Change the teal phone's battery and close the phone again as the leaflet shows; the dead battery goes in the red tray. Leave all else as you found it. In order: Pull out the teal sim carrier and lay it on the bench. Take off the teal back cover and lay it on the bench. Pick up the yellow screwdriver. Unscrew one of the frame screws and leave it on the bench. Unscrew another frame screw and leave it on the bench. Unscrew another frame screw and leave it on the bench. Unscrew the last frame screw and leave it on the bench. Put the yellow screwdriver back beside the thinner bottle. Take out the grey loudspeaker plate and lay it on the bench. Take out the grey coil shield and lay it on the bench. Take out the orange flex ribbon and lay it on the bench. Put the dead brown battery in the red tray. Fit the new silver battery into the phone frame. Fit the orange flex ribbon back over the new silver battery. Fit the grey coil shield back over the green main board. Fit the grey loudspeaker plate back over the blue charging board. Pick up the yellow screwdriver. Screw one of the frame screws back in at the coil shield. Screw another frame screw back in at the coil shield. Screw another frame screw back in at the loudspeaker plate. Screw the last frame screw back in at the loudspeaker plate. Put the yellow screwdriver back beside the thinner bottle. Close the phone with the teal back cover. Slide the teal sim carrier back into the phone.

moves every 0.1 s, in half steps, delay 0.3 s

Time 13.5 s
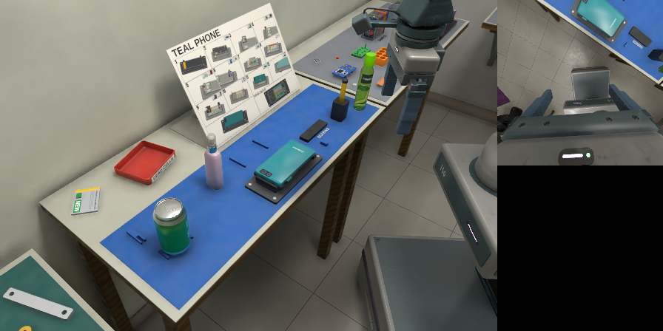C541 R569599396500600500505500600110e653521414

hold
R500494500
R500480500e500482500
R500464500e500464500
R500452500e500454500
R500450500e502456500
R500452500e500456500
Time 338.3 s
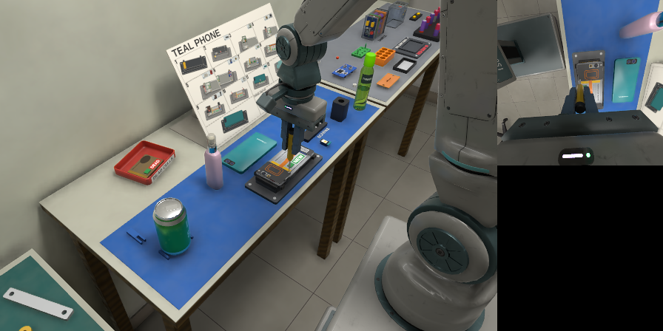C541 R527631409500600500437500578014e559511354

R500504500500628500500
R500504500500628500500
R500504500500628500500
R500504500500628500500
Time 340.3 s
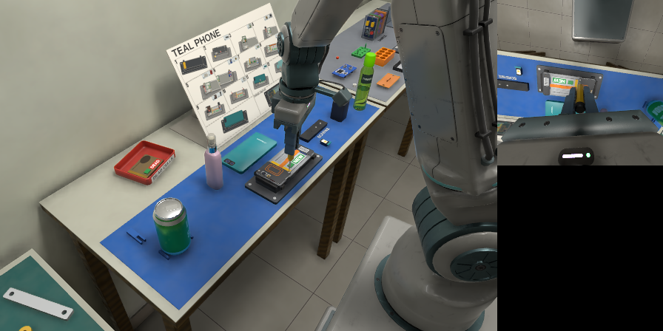C541 R528631409500600500438500421014e540515344

hold
R500504500500502500500
hold
hold
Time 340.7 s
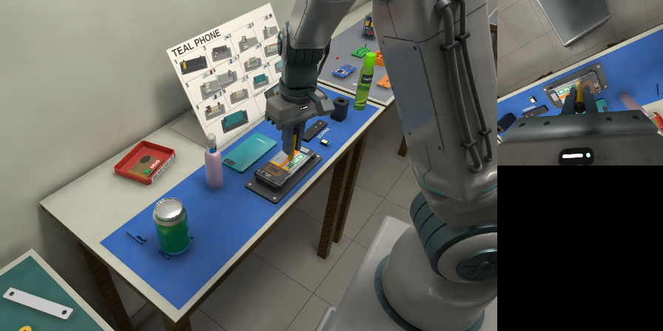C541 R528631409500600500415500447014e536516342

hold
R500500500
R500494500500492500500
R500494500500450500500
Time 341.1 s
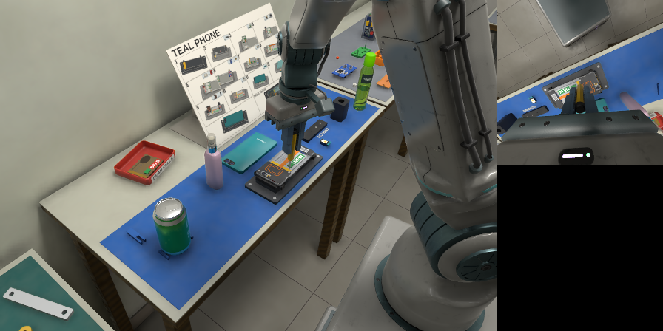C541 R528631409500600500415500447014e536516342

R500496500500404500500
R501500502500380503500
R501500502500374503500
R501498502501374502500
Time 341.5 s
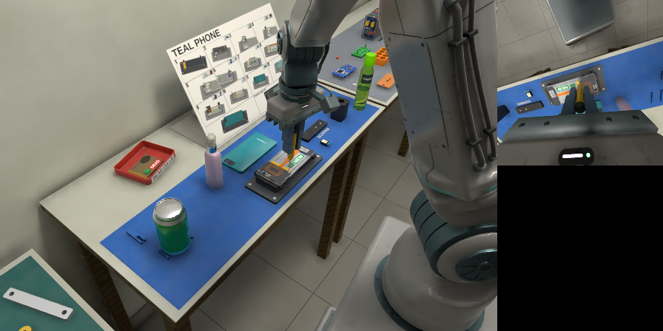C541 R528631409500600500437500422014e540515343

R500498500500374500500
R500500500500374500500
R498500501500374500500
R498500501501374502500
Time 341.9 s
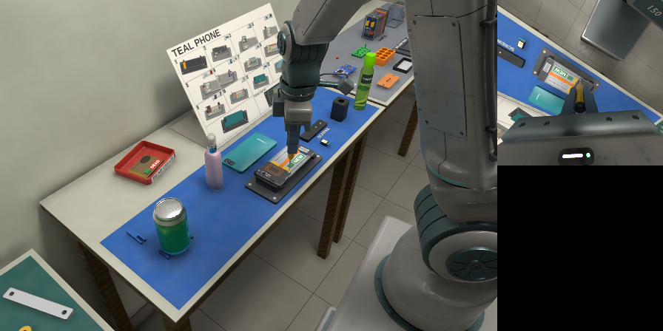C541 R528631409500600500521500402014e548512347

R500500500500374503500
R500500500498374501500
R500500500500374500500
R497500500500372500500
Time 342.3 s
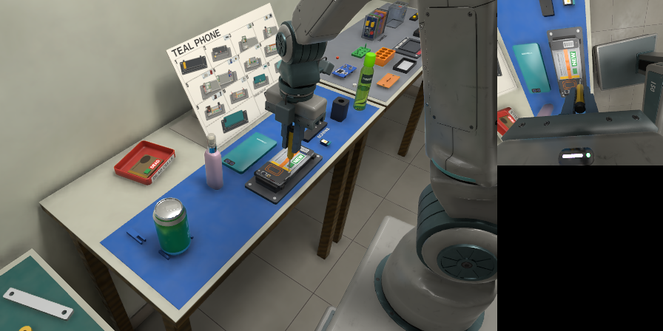C541 R528631409500600500589500455014e552511350

R500500500500372500500
R500500500500374500500
R500500500501374502500
R499500498501374502500
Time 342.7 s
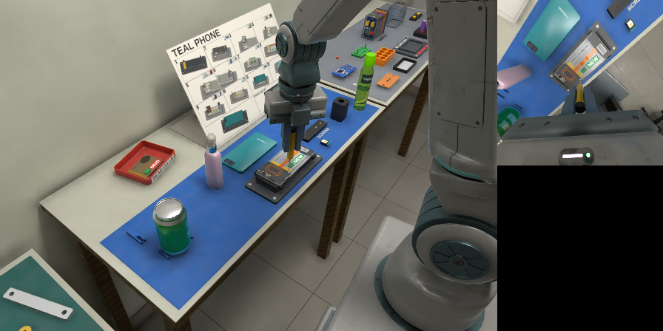C541 R528631409500600500591500542014e555511352

R499500498500374500500
R499500498500372500500
R500500500500372500500
R502498499498374501500
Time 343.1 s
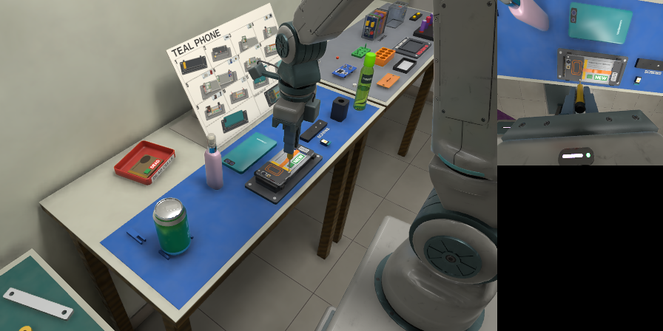C541 R527631409500600500524500597014e557511353

R502498499500374500500
R500500500501374502500
R500500500501372502500
R500500500500372500500
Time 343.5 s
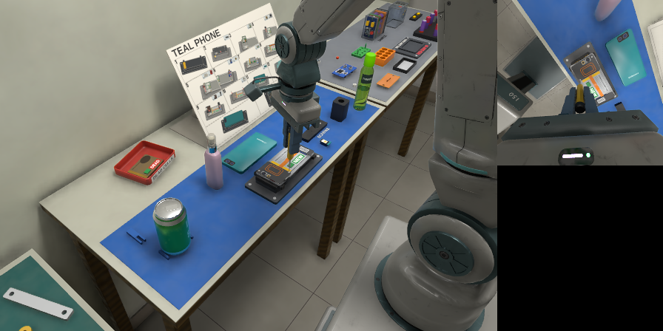C541 R527631409500600500439500580014e559511354

R502500499500382500500
R500506500498424501500
R500510500498476501500
R500508500500544500500
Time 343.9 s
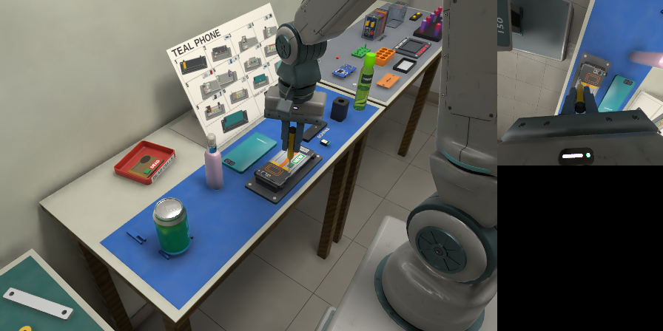C541 R527631409500600500400500504014e561511355

R499504498500596500500
R500504500500622500500
R498504501499628498500
R498504501499630498500
